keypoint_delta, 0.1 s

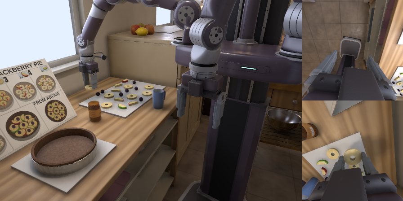R -312 392 1046, -1 100 1, -79 -1 62, 54. L 131 289 522, 0 100 0, -81 0 59, 94. Base. Camera 502, 0 42 91, 100 0 0

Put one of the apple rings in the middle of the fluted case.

R501475458498499500506501495 L500500500500500500500500500 B500500500
